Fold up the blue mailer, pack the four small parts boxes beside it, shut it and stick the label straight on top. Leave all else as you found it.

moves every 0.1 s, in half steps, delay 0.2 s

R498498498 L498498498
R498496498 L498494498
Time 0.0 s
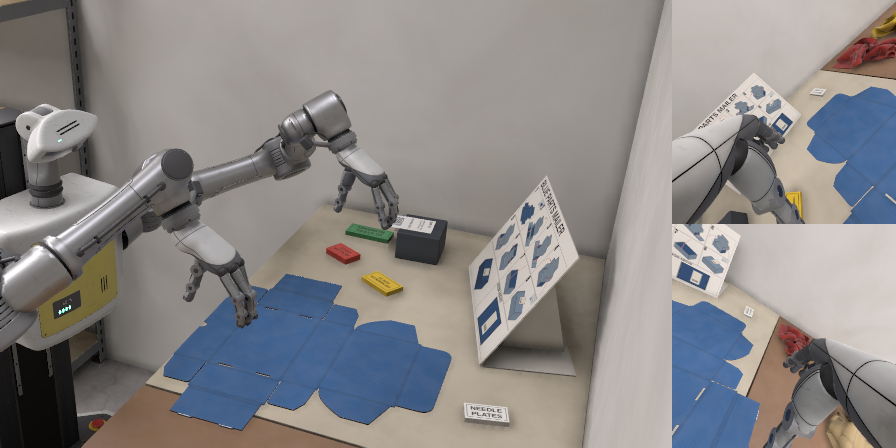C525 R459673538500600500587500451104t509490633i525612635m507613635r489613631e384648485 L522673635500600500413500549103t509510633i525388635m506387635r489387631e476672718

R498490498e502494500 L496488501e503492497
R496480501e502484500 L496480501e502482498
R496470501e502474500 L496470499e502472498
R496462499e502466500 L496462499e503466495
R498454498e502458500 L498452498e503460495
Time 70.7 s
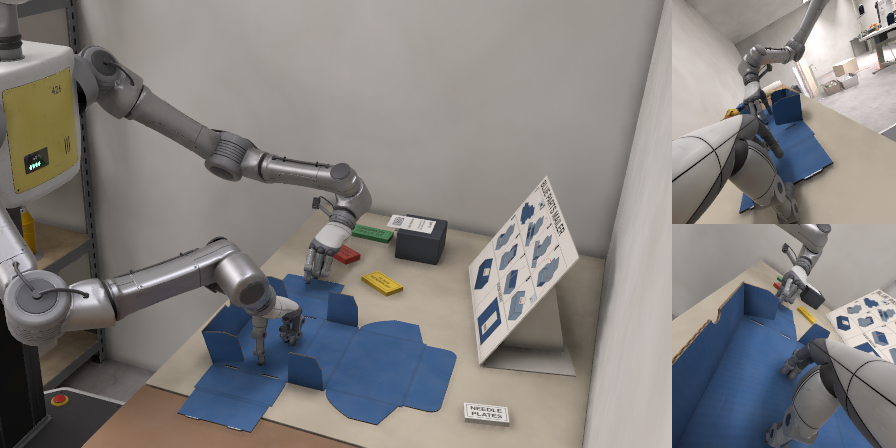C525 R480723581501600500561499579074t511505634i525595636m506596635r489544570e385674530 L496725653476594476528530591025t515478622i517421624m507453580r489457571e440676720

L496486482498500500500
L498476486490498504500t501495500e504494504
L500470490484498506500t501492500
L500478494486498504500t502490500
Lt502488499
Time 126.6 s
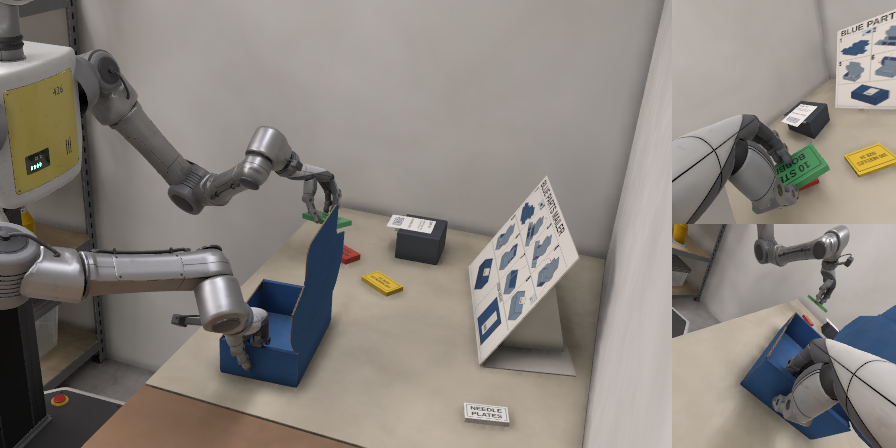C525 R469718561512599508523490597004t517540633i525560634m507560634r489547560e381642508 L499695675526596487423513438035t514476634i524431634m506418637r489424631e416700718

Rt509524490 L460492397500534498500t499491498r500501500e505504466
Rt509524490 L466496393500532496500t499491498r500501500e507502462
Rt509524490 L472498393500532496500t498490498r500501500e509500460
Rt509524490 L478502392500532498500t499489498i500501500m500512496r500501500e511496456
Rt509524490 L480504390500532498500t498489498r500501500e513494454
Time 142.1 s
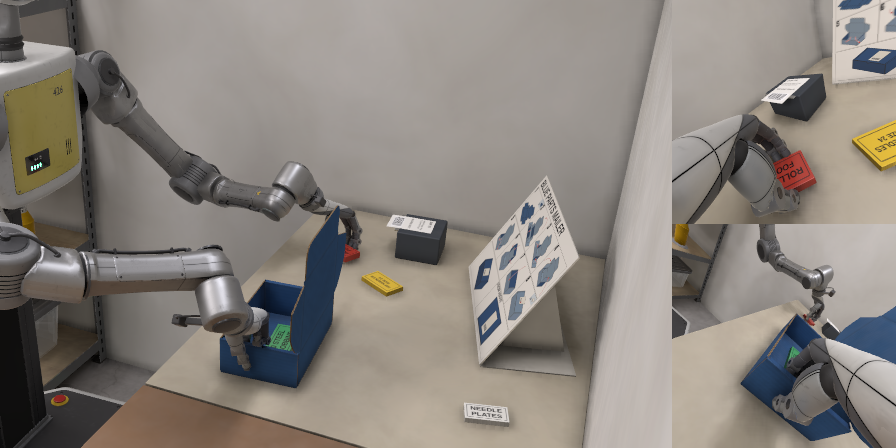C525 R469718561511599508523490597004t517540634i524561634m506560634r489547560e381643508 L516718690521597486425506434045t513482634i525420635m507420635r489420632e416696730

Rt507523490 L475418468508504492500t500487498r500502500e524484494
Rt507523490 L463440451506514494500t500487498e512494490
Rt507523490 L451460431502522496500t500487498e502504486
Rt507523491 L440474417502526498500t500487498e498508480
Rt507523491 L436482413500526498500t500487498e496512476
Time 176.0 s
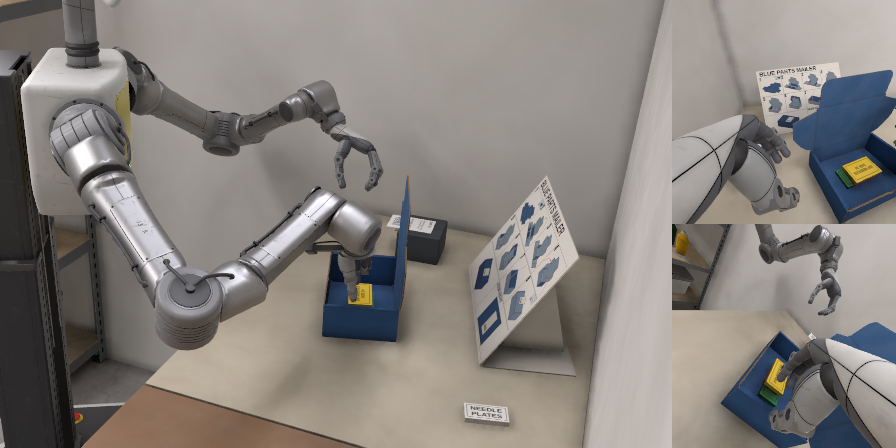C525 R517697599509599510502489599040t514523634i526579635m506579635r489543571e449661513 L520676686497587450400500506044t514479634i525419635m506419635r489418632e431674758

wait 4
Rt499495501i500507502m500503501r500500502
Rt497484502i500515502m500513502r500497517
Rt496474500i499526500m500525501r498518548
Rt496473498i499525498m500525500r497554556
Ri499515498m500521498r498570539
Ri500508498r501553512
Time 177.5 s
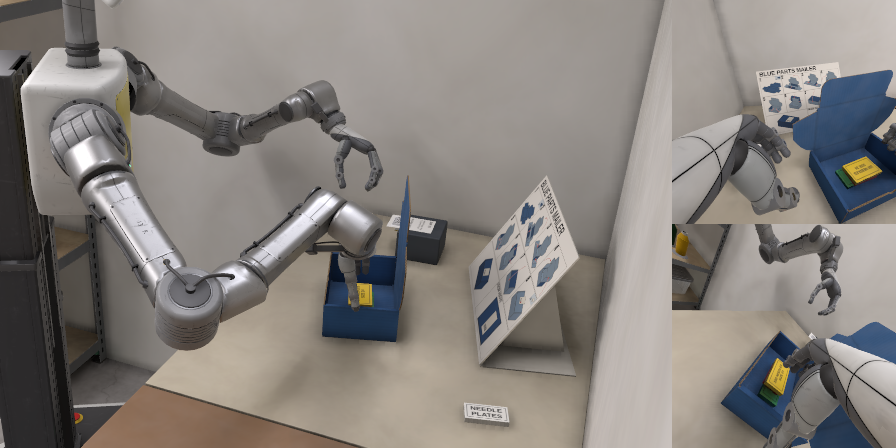C525 R517697598510599510505489599104t509491633i525611635m507612635r489611631e448661513 L520676686497586450400500507044t514479634i525419635m506419635r489418632e431674758

R489492439500536500500t500504501i500497501m500499500e448494461
R489492439500538500500t500513502i500493501m500496500e446496465
R491494440500538500500t500498500i500501500m500499500
R491492440498538499500i500503499m500500499
R490494442498538499500m500502500
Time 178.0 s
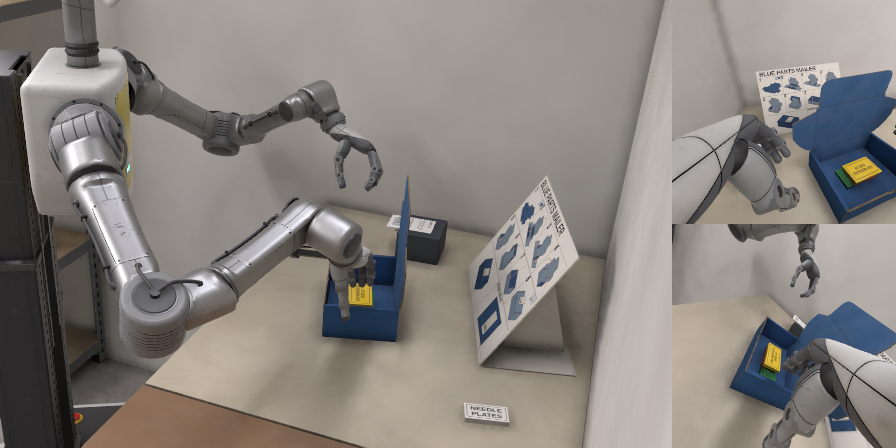C525 R515695582512599507537489592092t510498635i525606637m507608636r489610631e434658503 L520676686497586450400500507044t514479634i525419635m506419635r489418632e431674758

R493492441500538500500m500501500
R498494444500538500500
R505496449498538499500
R512500452497538501500
R524502454497538501500
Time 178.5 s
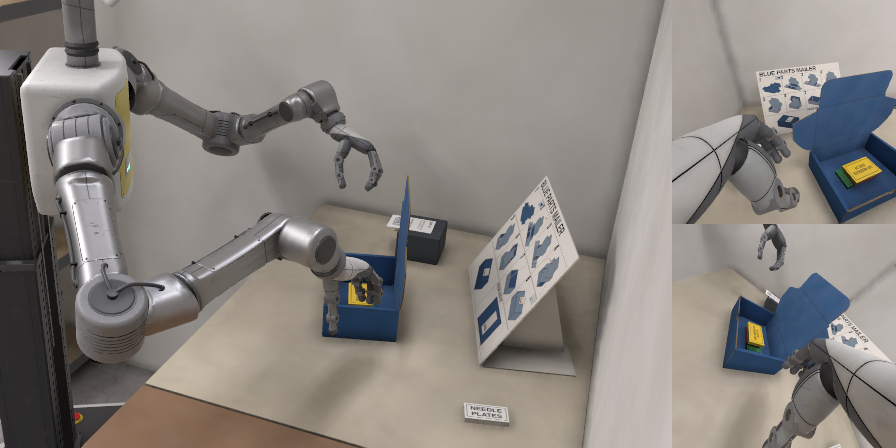C525 R515694568514599503564489576101t509493634i525609636m507610635r489610631e422657497 L520676686497586450400500507044t514479634i525419635m506419635r489418632e431674758

R545506453498538499500
R565508453498536499500
R584514458497536501500
R598516467497538501500
R604518472497538501500
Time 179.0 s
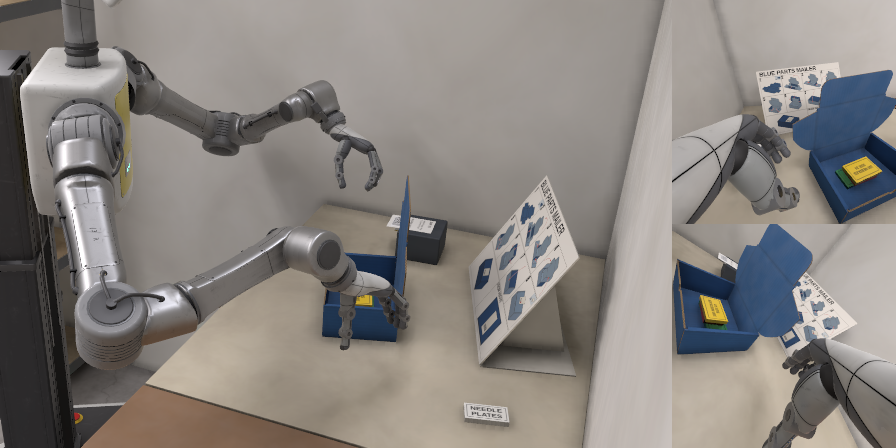C525 R529697555512599497586491551101t509493634i525609636m507610635r489610631e426662501 L520676686497587450400500506044t514479634i525419635m506419635r489418632e431674758

R602518472498538499500
R602516472496536498500
R602516472496536498500
R604516472496538498500 L497498501
R604518472496538498500
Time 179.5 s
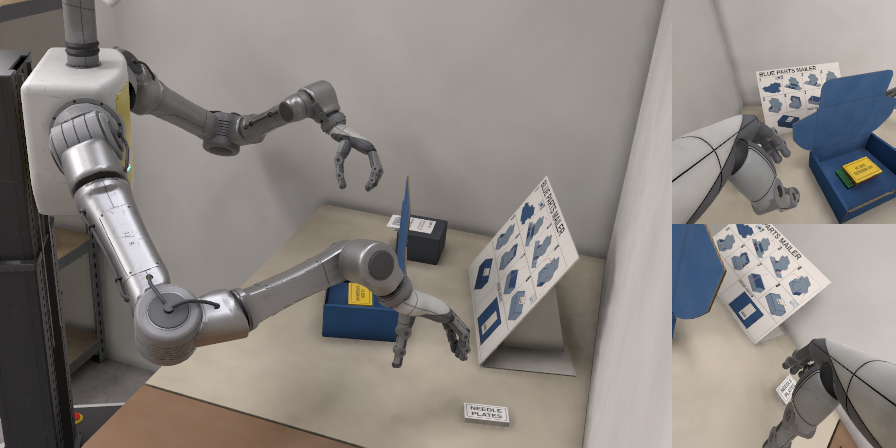C525 R559703546508599493599493515101t509493634i525609636m507610635r489610631e445669515 L520676686497587450400500506044t514479634i525419635m506419635r489418632e431674758

R603516474496538498500
R591514477496532498500
R553506488496518498500
R514498498496506498500
hold
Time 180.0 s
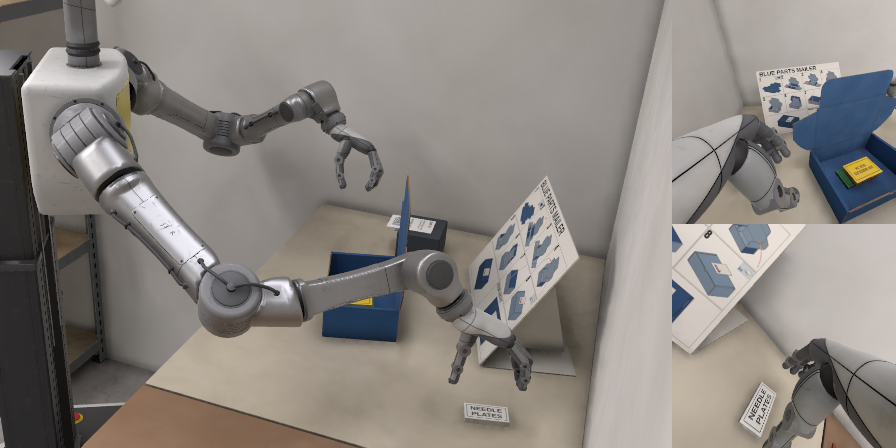C525 R579707539505599489599494490101t509493634i525609636m507610635r489610631e464667534 L520676686497587450400500506044t514479634i525419635m506419635r489418632e431674758

hold
hold
hold
R500498504
hold
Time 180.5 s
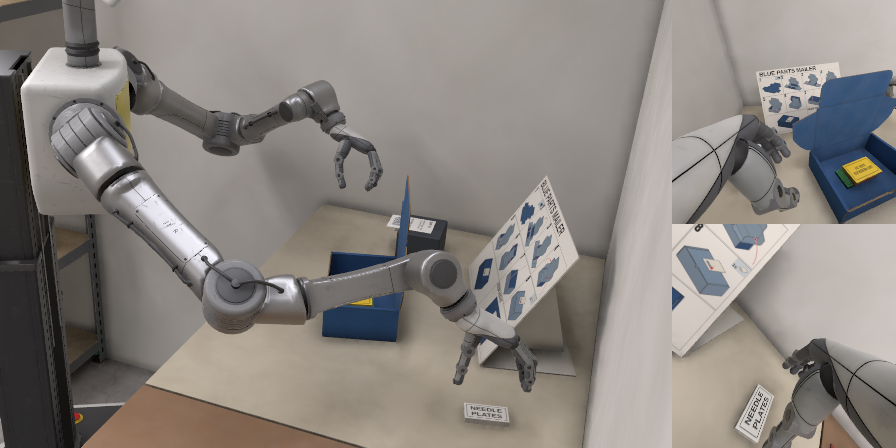C525 R579706540506599489599493490101t509493634i525609636m507610635r489610631e464667534 L520676686497587450400500506044t514479634i525419635m506419635r489418632e431674758

hold
R498528504501500503500
R500560504501498507500t501503500i500496500m500496500r500496500
R500570504t501504500i500495500m500495500
R500554504501500503500t501504500r500496500
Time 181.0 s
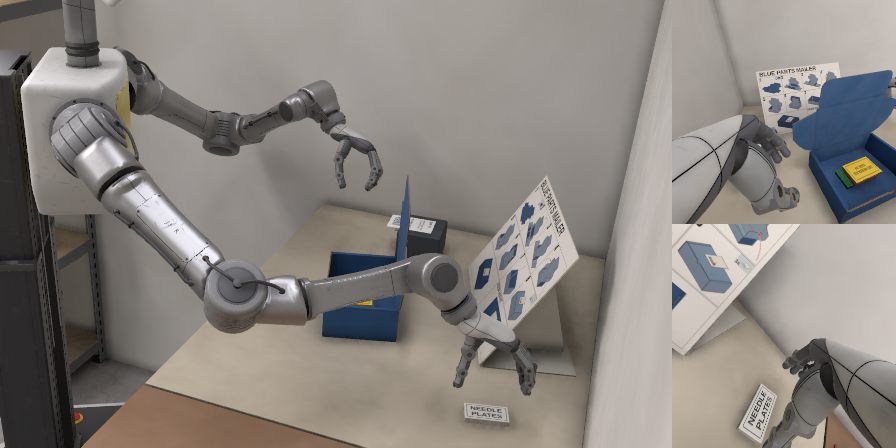C525 R580713540503599489599496490099t509493634i525608636m507609635r489609631e465668537 L520676686497587450400500506044t514479634i525419635m506419635r489418632e431674758

R496542503t500504501m500499500
R497532501500500500500t500515501i500493501m500496500
R496520500t500501500i500499500m500499500
Rt500507500i500496501m500497500
R497500501t499493498i500504499m500502500
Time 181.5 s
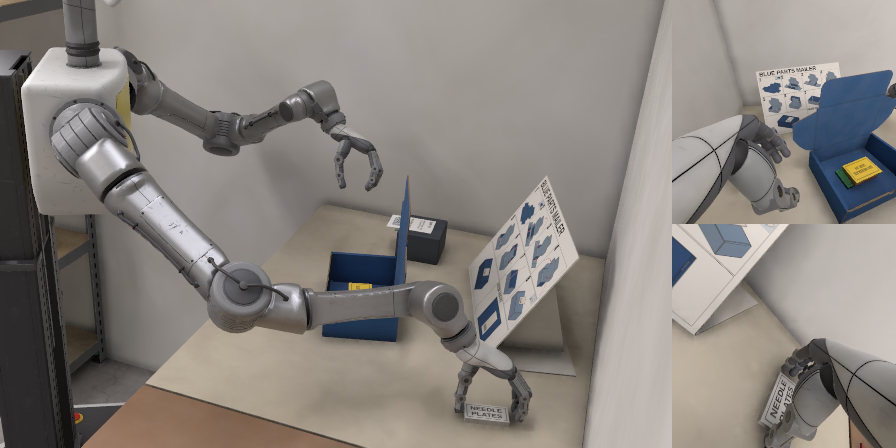C525 R580724541502599490600497490081t511504635i525601636m506603635r489605631e465671541 L520676686497587450400500506044t514479634i525419635m506419635r489418632e431674758

Rt499492498
Rt499492498m500502500
Rt499494499
hold
Rt500500501
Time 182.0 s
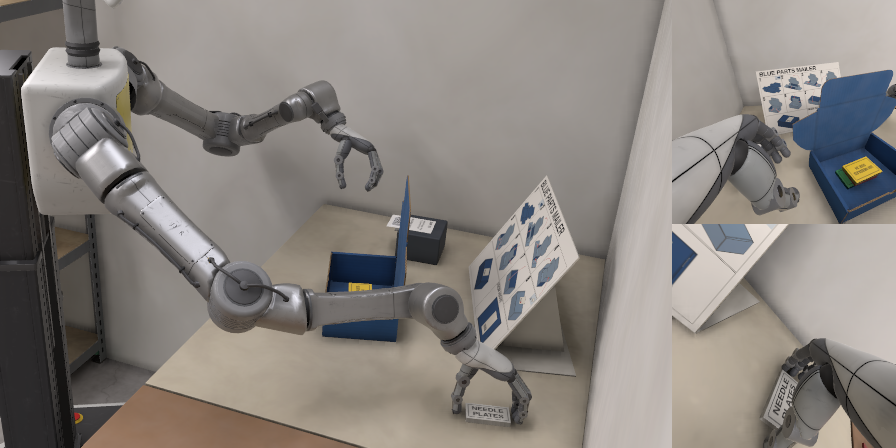C525 R580724541502599490599497490094t509494633i525604635m506604635r489605631e465671541 L520676686497587450400500506044t514479634i525419635m506419635r489418632e431674758

Rt500503501
R497496501
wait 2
Rt500501500
R496496498
R496494498
hold
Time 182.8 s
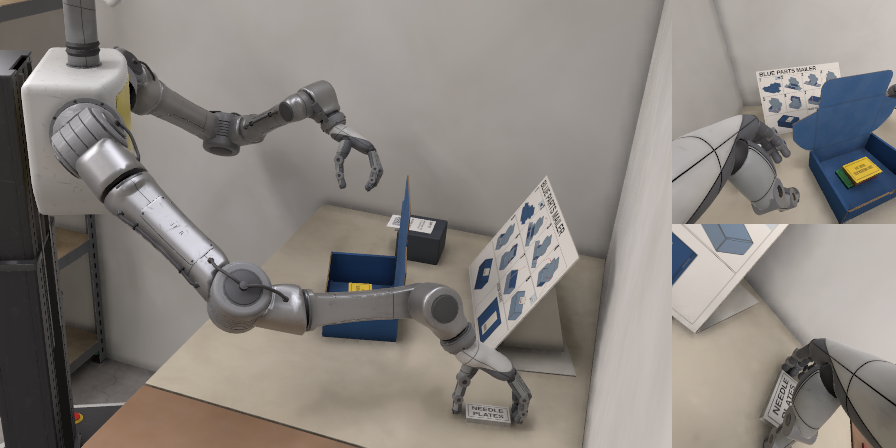C525 R580724541502599490599497490091t510497634i525604635m506604635r489605631e465671541 L520676686497587450400500506044t514479634i525419635m506419635r489418632e431674758

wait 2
Rt501503500i500496500m500497500r500497500
Rt501505500i500494500m500495500r500496500
Ri500494500r500496500
Rt501505500i500494500m500495500r500495500
Rt501505500i500494500m500495500r500495500
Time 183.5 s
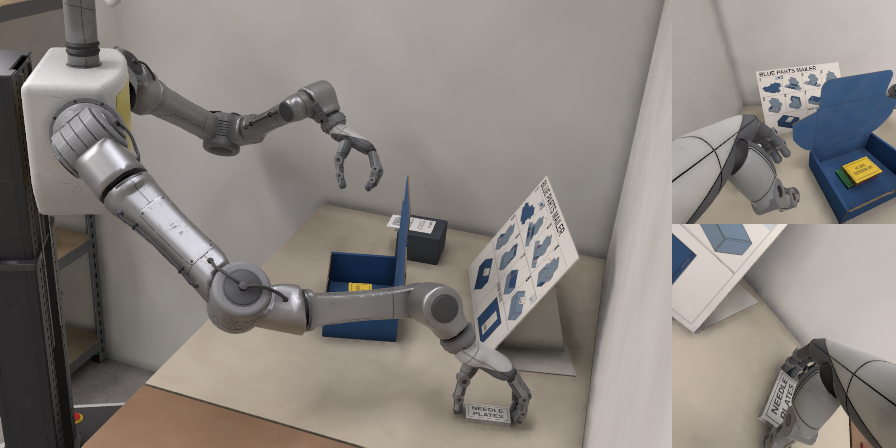C525 R580724540502599490599497490083t511502634i525600635m506601635r489602631e465671540 L520676686497587450400500506044t514479634i525419635m506419635r489418632e431674758

Rt500501500i500499500m500495500r500495500
Rm500499500r500495500
Rt500506501i500496501r500494500
Rt501512501i500493501m500499500
Rt501516500i499491500m500497500
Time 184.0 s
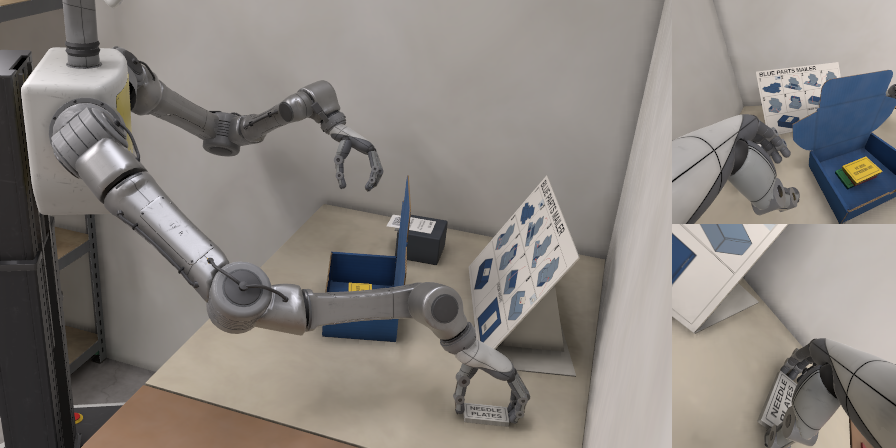C525 R580724540502599490599497490078t511503634i525597635m506597635r489595631e465671540 L520676686497587450400500506044t514479634i525419635m506419635r489418632e431674758

Rt501515500m500496500
Rt500514500
Rt500513500
Rt500513500
Rt500513500
R496482500499500497500t500513500
R496454500498500495500t500513500
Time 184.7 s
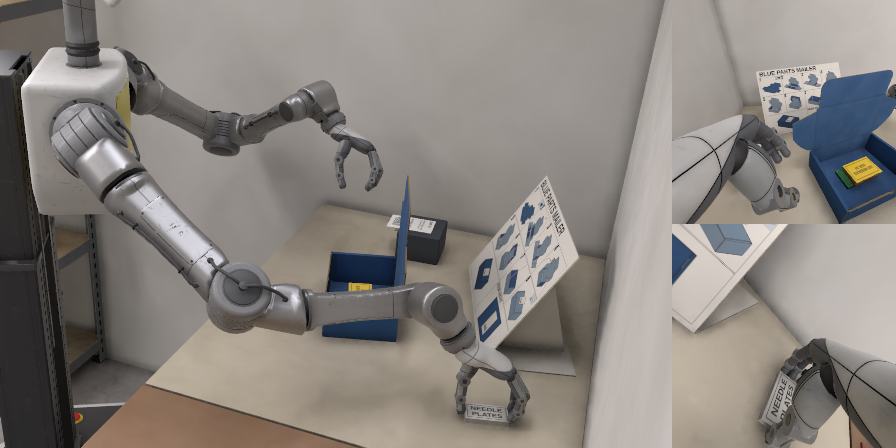C525 R580724540502599490599497490075t511505634i525596635m506597636r489592631e465671540 L520676686497587450400500506044t514479634i525419635m506419635r489418632e431674758

R493424501498498486500t500513500
R489402504499496475500t500513500
R472404507499492475500t500513500
R454422513498484481500t500513499i500491500e451502441
R431448520498476490500t500513499e443498435
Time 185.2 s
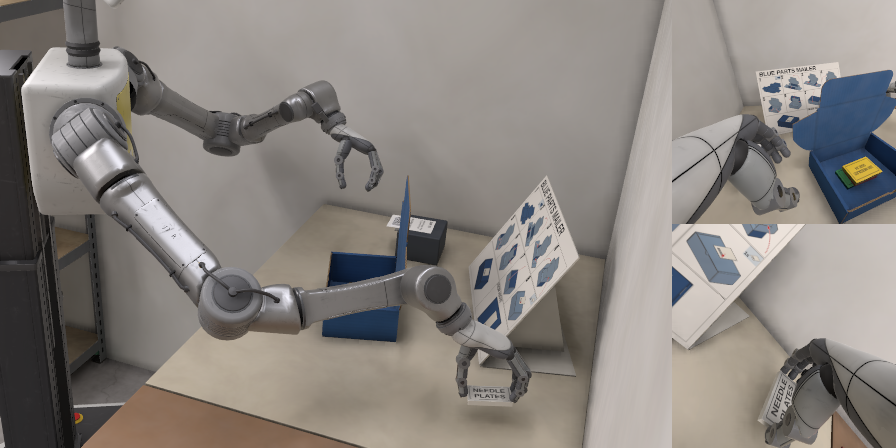C525 R579708541515598488598484492075t511505634i525596635m506597636r489591631e458672531 L520676686497586450400500507044t514479634i525419635m506419635r489418632e431674758

R411468528497468496500t500513500e434494430
R397482530496464503500t500513500
R391488532497462505500t500513500
R390488534499462506500t500513500
R390488534498460508500t500513500
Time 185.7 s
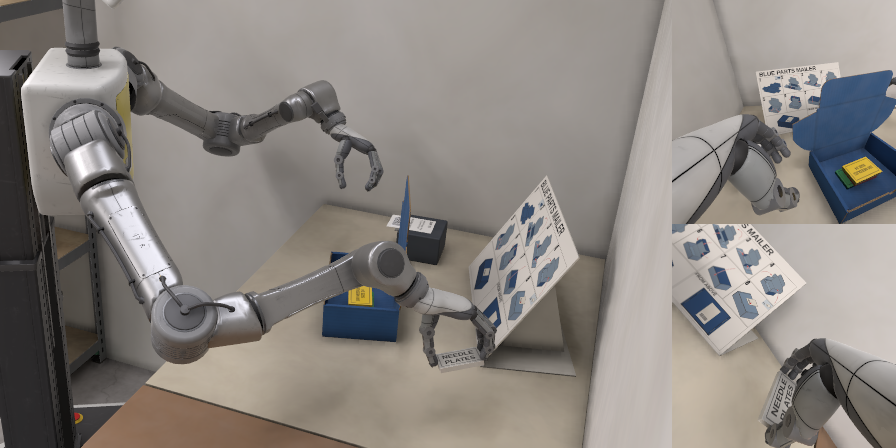C525 R555697548524597490595479521075t511505634i525596635m507597636r489591631e440670512 L520676685497586450400500507044t514479634i525419635m506419635r489418632e431674758

R389488533497460507500t500513500
R389490533497462507500t500513500
R393490537499462506500t500513500
R406490543499462506500t500513500
R423494554497462507500t500513500
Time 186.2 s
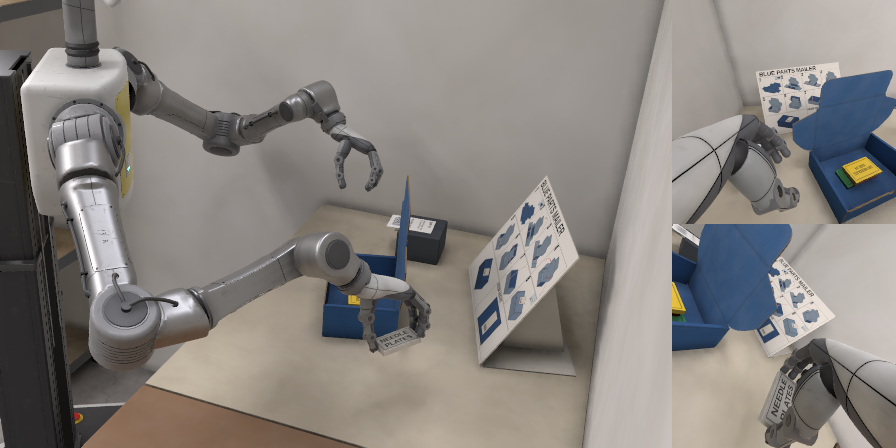C525 R530695555522597494585483549075t511505634i525596635m507597636r489591631e422659498 L520676685497586450400500507044t514479634i525419635m506419635r489418632e431674758

R445498569497462507500t500513500
R470500585497462505500t500513500
R493502599497462505500t500513500
R506504607497462505500t500513500
R512504613497462505500t500513500
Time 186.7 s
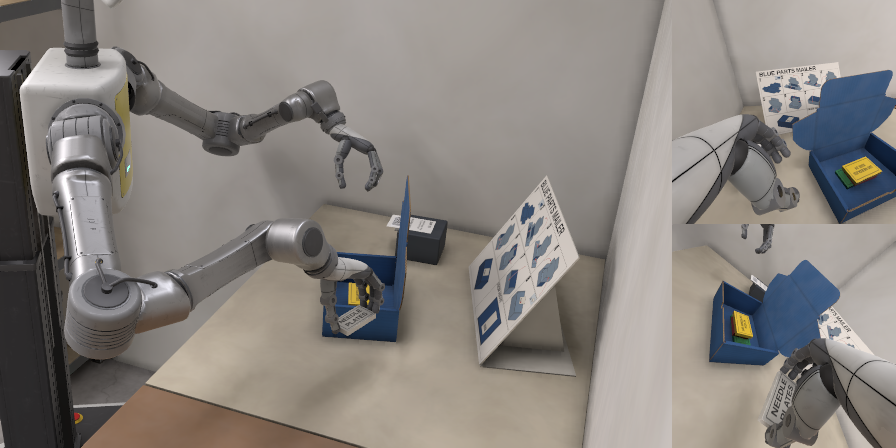C525 R516694575519598498562489578075t511505634i525596635m507597636r489591631e427654497 L520676685497587450400500506044t514479634i525419635m506419635r489418632e431674758

R514504613497462505500t500513500
R515504612497462505500t500513500
R514504613498462504500t500513500
R514504613498462504500t500513500
R514504613498462504500t500513500
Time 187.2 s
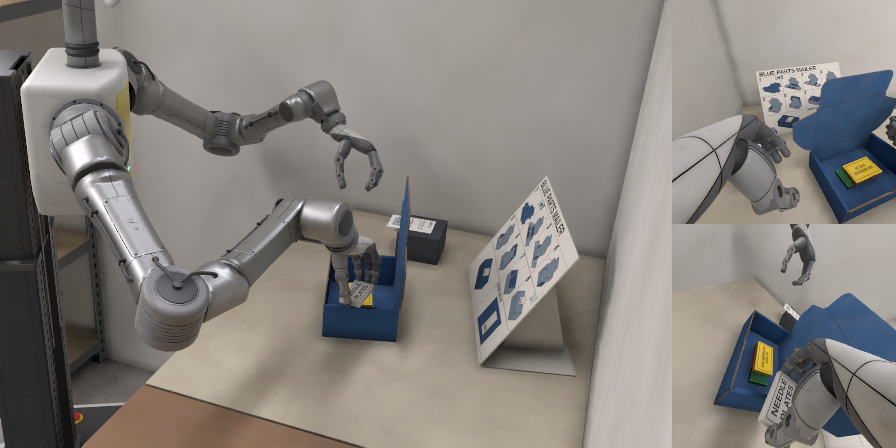C525 R520697605514599501532495594075t511505634i525596635m507597636r489591631e450659513 L520676686497587450400500506044t514479634i525419635m506419635r489418632e431674758

R515504612498462504500t500513500
R511502587498472504500t500513500
R503500544499486502500t500513500
R498498508t500513500
Rt500513500
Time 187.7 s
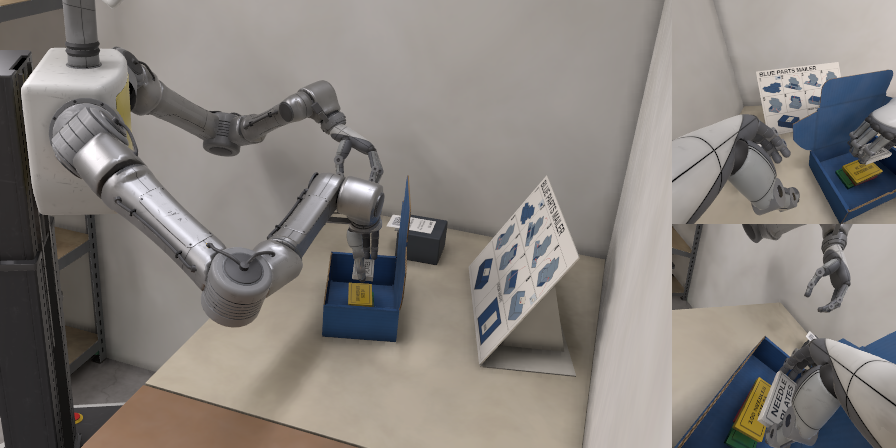C525 R523698628510600502506498600075t511505634i525596635m507597636r489591631e467660533 L520676686497586450400500506044t514479634i525419635m506419635r489418632e431674758

Rt500513500
Rt500513500
Rt500513500
R500500500t500513500
Rt500513500
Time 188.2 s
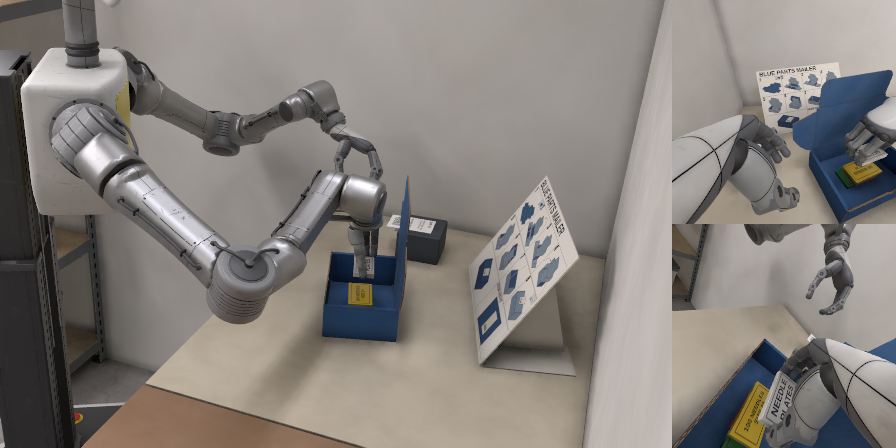C525 R523698628510599502506497600075t511505634i525596635m507597636r489591631e467660532 L520676686497586450400500506044t514479634i525419635m506419635r489418632e431674758

Rt500513500
R498498499t500513500
Rt500513500
R498502499t500513500
R500526500t500513500
R503552499t500513500
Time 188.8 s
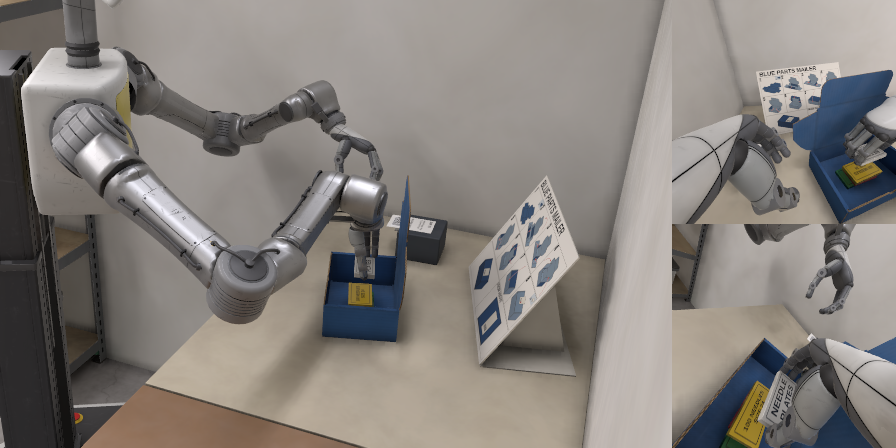C525 R524699628510599502506497600075t511505634i525596635m507597636r489591631e467660532 L520676686497586450400500506044t514479634i525419635m506419635r489418632e431674758

R502556501t500513500i499492500
R500544500t500513500
R498534499t500513500
R498526499t500513500
R497514501t500513500
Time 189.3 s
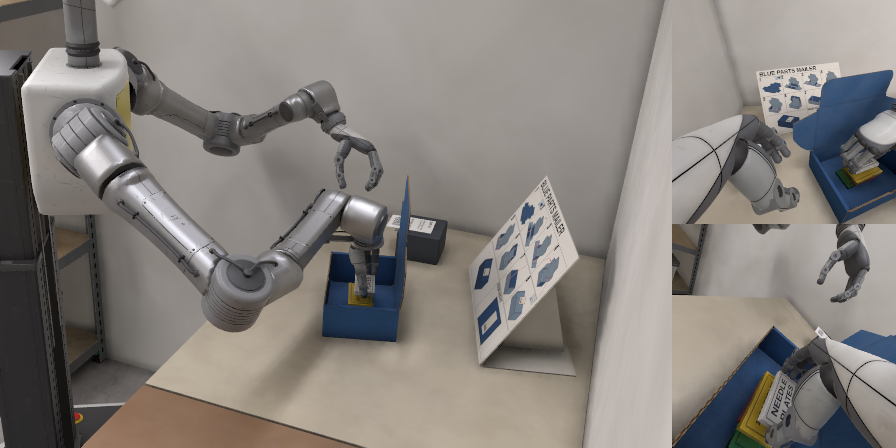C525 R524712628510599502506497600075t511505634i525596635m507597636r489591631e465666534 L520676686497586450400500506044t514479634i525419635m506419635r489418632e431674758

R497504501t500513500
Rt500513500
Rt500513500
Rt500510500i499494500
Rt500503500i500498500m500499500
Rt500499500i500501500m500501500
Rr500501500
Ri500501500m500501500r500502500
Rt500499500i500501500m500501500
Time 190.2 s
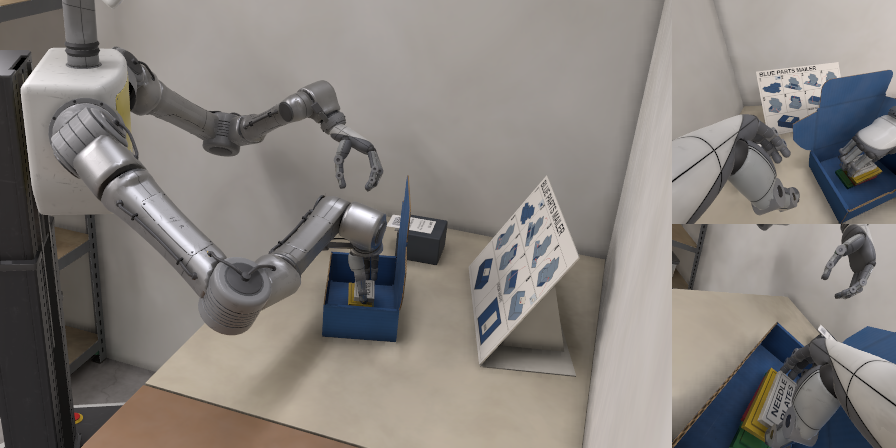C525 R524713628510599503506497600078t511504634i525597635m507598636r489591631e464667534 L520676686497586450400500506044t514479634i525419635m506419635r489418632e431674758

Rt500497500i500503500m500503500r500505500
Rt499494500i500507500m500506500r500511500
Rt499494500i500507500m500507500r500517500
hold
Rm500502500r500505500
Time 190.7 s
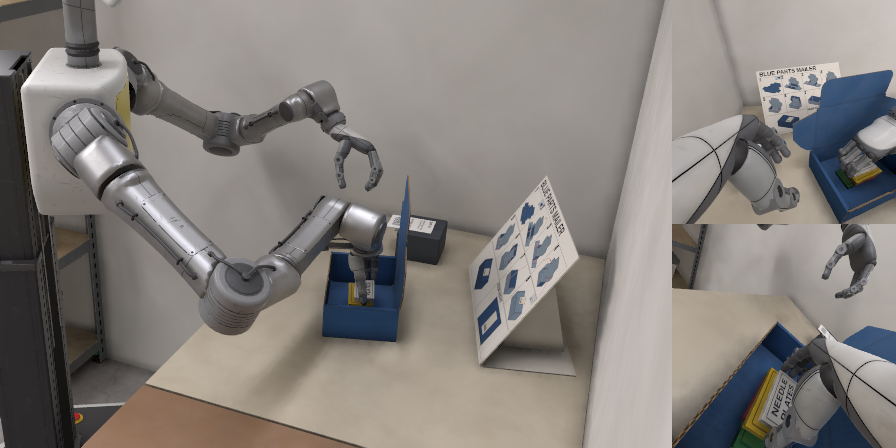C525 R524713628510599502506497600092t510497634i525605635m507605636r489605631e464667534 L520676686497586450400500506044t514479634i525419635m506419635r489418632e431674758

Rr500499500
hold
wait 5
R498460499t501504500i500495500m500497500r500496500 L505498498
R496424498t501507500i500492500m500494500r500493500 L512498497
R496412489t502510500i500490500m500491500r500490500 L515498496497500501500
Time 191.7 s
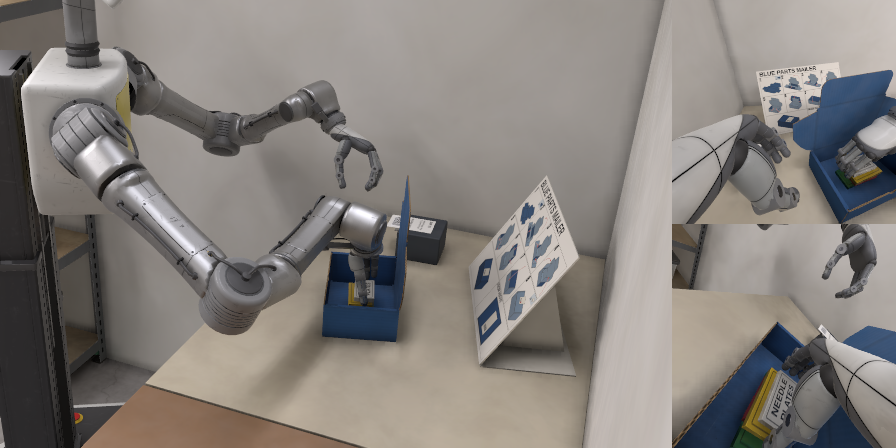C525 R524711628510599502506497600091t510497634i525605635m507605636r489606631e465666534 L521676686497586450400500506044t514479634i525419635m506419635r489418632e431674758

R495426482502504501500t502511500i500490500m500489500r500490500 L512498497
R496446476505516504500t502511500i500489500m500489499r500489500 L515496496
R497464474507528508500t502511500i500489500m500489499r500489500 L515496496498500499500
R497476470509532509500t502511500i500493500m500489500r500489500 L515496496
R494480466511534510500t500503500i500495500m500495500r500495500 L514498498498500499500
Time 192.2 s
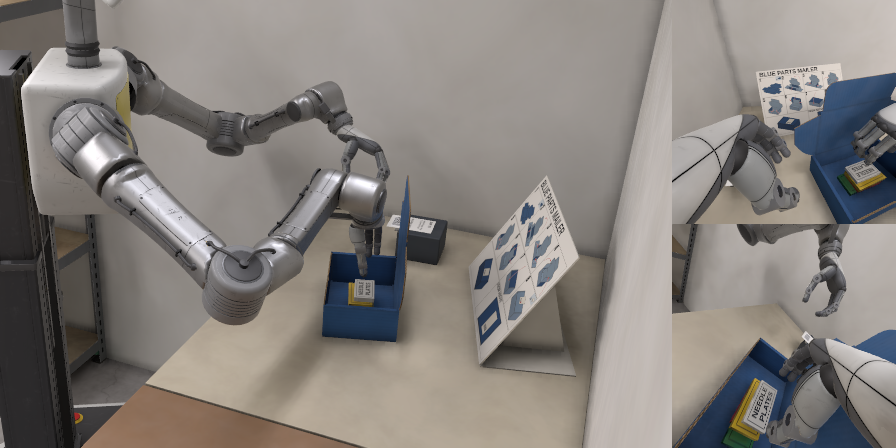C525 R524693622507600505520494598056t513515634i525586635m507588635r489588631e465659528 L525676685496585448400500507044t514479634i525419635m506419635r489418632e434673756

R494484462511536510500t500502500i500496500m500496500r500496500 L512498497498500499500
R494486462510536511500t500498500i499500500m500501500 L512498497497498501500
R495486460508534511500t500509499i499495500m500497500 L514498498497498501500
R493486459509534509500t500500501i500499500m500499500 L515498496496500498500
R493484459509534509500t500502500 L515498496
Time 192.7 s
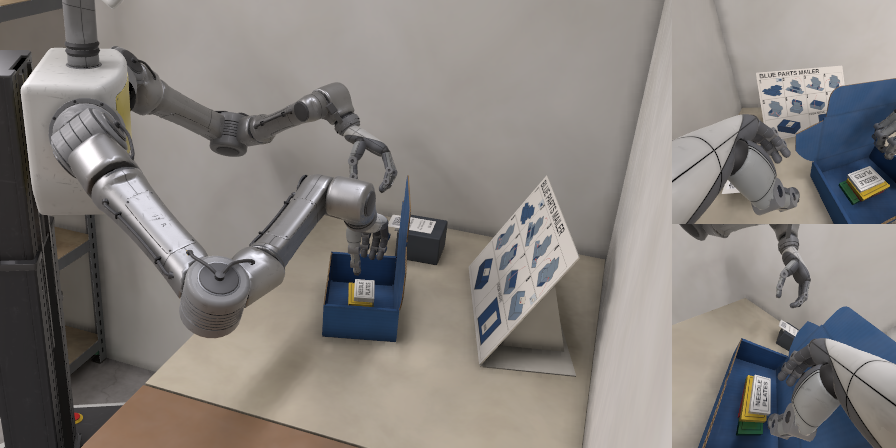C525 R522690614501599512547489587048t513519634i524582635m507583635r489582631e456659519 L529675684496585447400499506044t514479634i525419635m506419635r489418632e437672754

R493484459509534509500t501513498i500492499m500495499e467512477 L514496498498500499500
R493484459509534509500t500501500i500500501m500499500 L513498500
R492486461511536510500i500501500 L514498498498500499500
R492486461510536511500m500502501 L514496498
R492486461508534511500 L514496498497498501500
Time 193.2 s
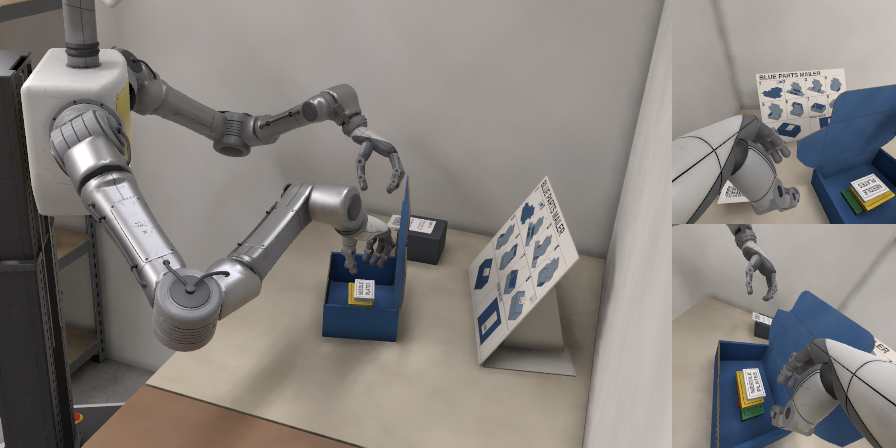C525 R521685602498597523576487564041t514523634i525580636m507580635r489582631e446661512 L534675683496583445400500507044t514479634i525419635m506419635r489418632e439671752

R493486459509534509500i500501500 L514498498
R493486459509534509500t500499500 L514498498498500499500
R492486461509534509500 L514498498498500499500
R492484461508534511500 L514498498498500499500
R492484461508534511500 L514498498498500499500
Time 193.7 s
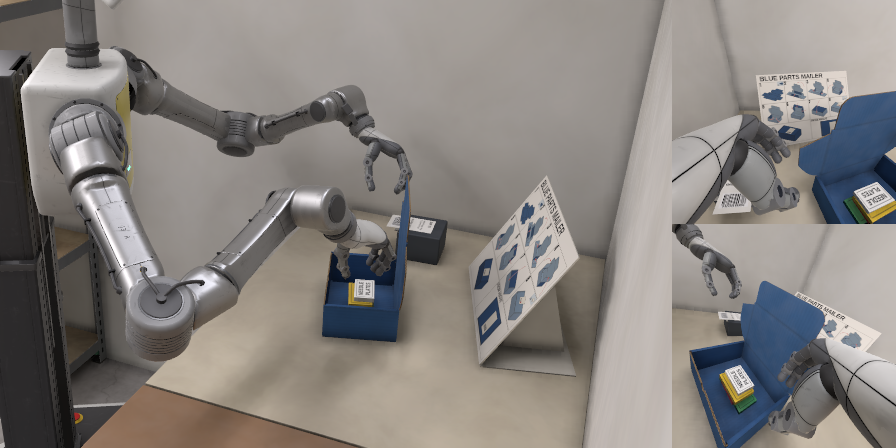C525 R520682592498595532593490536044t514521634i525581635m507581635r489582631e437662506 L539675682496582444400500506044t514479634i525419635m506419635r489418632e442670749

R494484462509534509500 L514498498498500499500
R498486463509536509500 L514498498496500500500
R500488467508536511500 L514496498
R506488469509532509500 L513496500
R517488468512528508500 L513498500498498499500
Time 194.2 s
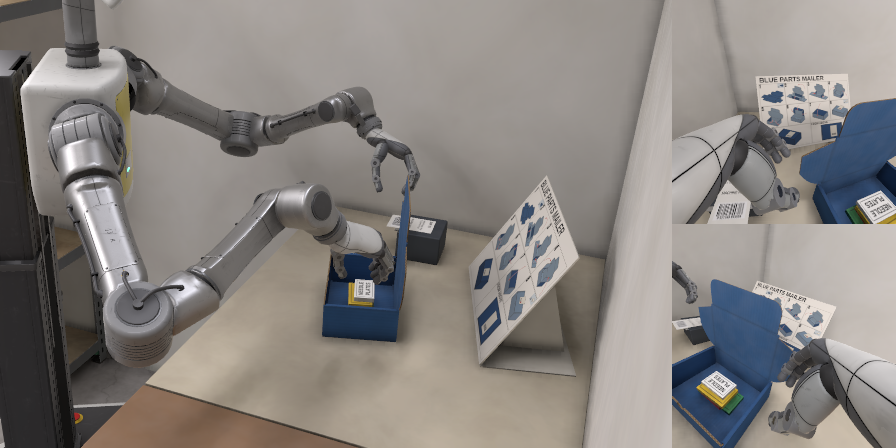C525 R519679582501592540600497505044t514521634i525581635m507581635r489582631e431663503 L543675681496581442400500507044t514479634i525419635m506419635r489418632e444669747

R544488468518518504500 L514498498
R571486468521506501500 L514498498
R592488471525500499500 L514498498497500501500
R595488477526500497500 L514498498
R562492487 L509498500498500499500
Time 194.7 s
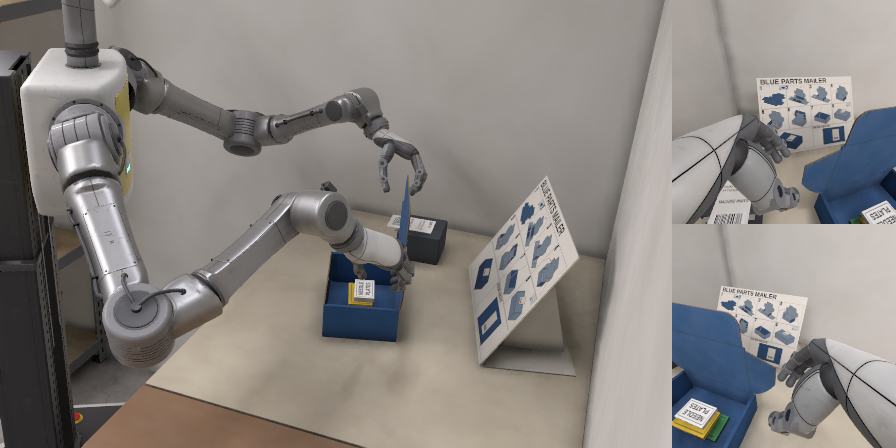C525 R534676575502584554600501494044t514521634i525581635m507581635r489582631e434664505 L547675680496580440400499506044t514479634i525419635m506419635r489418632e447668745

hold
R496496503501500498500
hold
hold
hold
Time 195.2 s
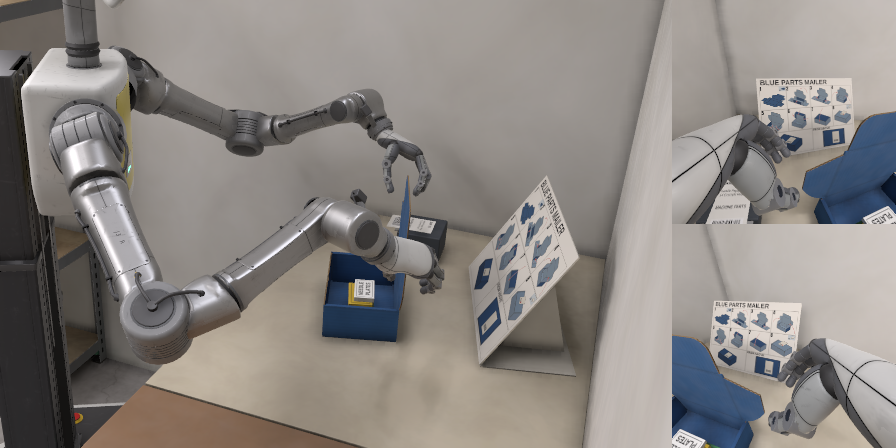C525 R541675573503580560600500494044t514521634i525581635m507581635r489582631e438664508 L548674680496580440400500506044t514479634i525419635m506419635r489418632e448667744

R499498502
hold
R498496504
hold
hold
hold
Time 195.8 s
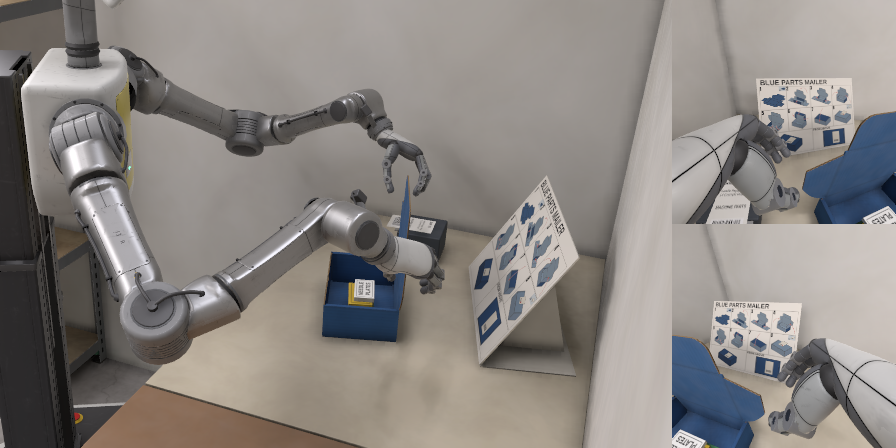C525 R542675573503580560600500494044t514521634i525581635m507581635r489582631e438665508 L548675680496580440400500506044t514479634i525419635m506419635r489418632e448667744

R497512521504502500500 L495512482496500500500
R496524540510502498500 L494524462491500500500
R498524550 L496524454491500500500
R500514547 L495514455
R500508547502500501500 L493510459
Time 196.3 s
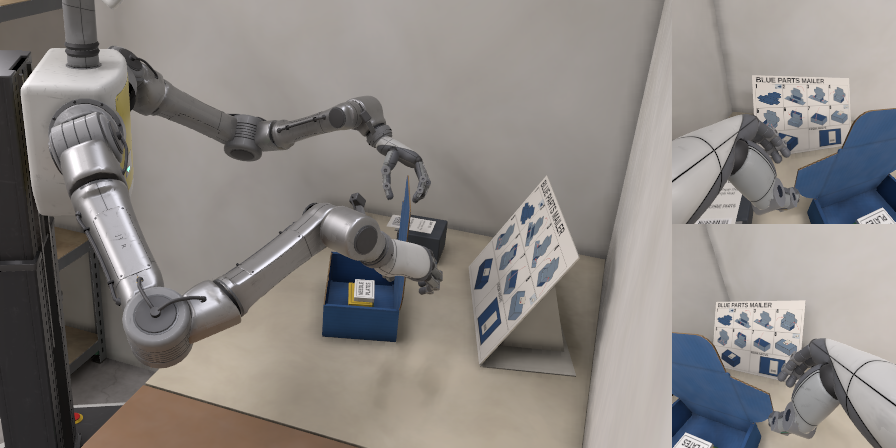C525 R542679581504577564600500494044t514521634i525581635m507581635r489582631e438670511 L548679672496577436400500506044t514479634i525419635m506419635r489418632e447671740

R499506544 L494508462
R499502526 L496502476
R497500510
hold
hold
